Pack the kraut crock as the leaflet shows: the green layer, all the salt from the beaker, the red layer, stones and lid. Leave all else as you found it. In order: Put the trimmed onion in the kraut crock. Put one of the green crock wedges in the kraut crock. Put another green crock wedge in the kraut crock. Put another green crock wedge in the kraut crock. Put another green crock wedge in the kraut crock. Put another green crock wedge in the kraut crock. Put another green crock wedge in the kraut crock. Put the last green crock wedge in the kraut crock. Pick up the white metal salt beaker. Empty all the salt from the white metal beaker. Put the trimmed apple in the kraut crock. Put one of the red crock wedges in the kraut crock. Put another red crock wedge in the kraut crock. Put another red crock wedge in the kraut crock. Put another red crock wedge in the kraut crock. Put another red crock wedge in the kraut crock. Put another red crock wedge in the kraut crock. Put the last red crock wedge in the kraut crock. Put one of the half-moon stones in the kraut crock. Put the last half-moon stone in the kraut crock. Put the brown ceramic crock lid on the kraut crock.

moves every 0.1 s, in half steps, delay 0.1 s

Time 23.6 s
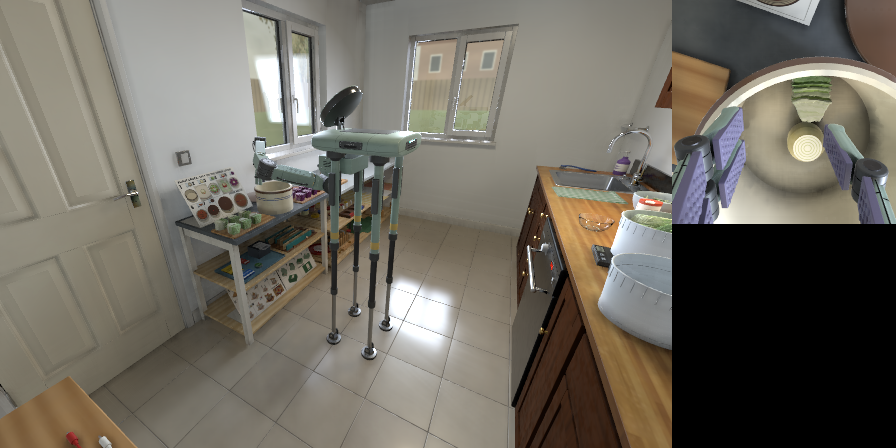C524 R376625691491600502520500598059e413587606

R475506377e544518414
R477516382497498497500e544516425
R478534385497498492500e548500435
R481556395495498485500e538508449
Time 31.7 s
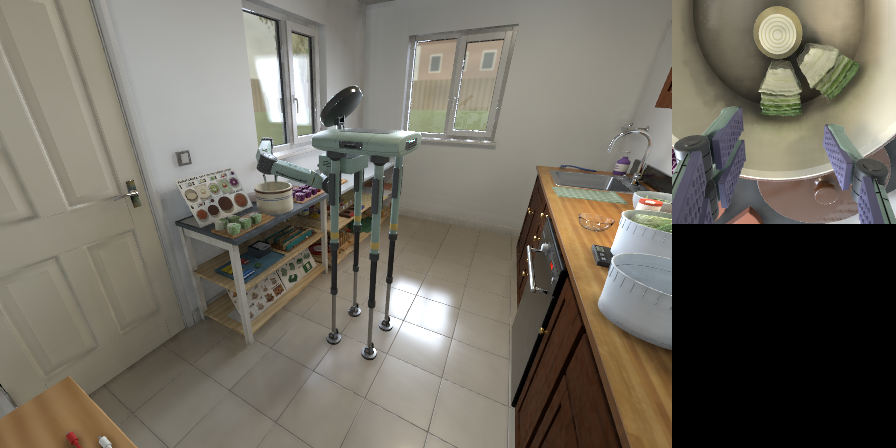C524 R388627710496600508408500460059e410581618

R477492376500472500500
R478500370501468498500
R479502372499468497500
R476506369498468499500
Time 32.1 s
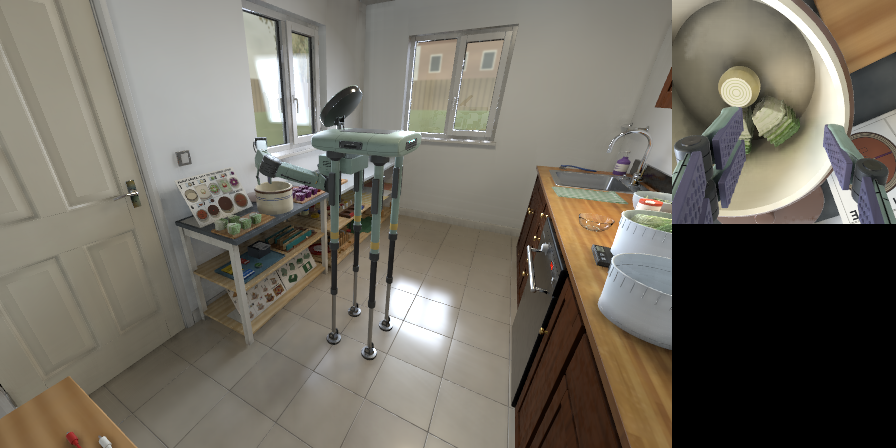C524 R383625683495600508420500440059e421581597

R477508372498470499500
R477520372495468496500
R479540379490468492500
R480558386488470487500
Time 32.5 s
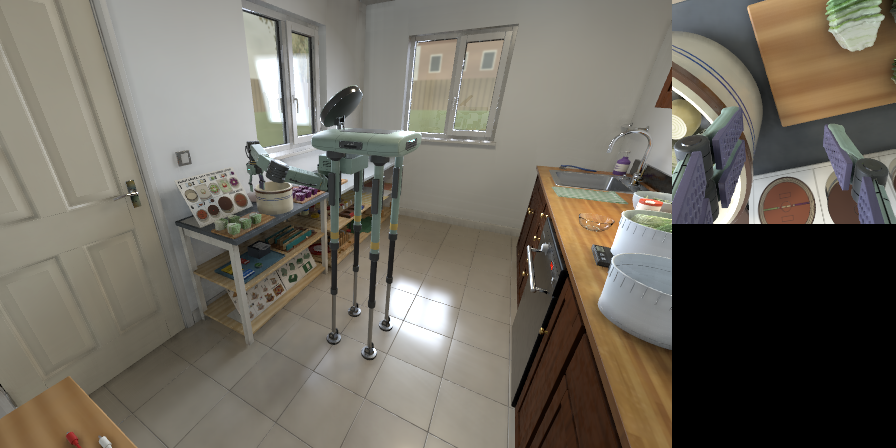C524 R378630656496600504436500423059e432584581

R484568398487472484500
R486564412489474485500e510528480
R490550435492480488500
R496528464494488493500
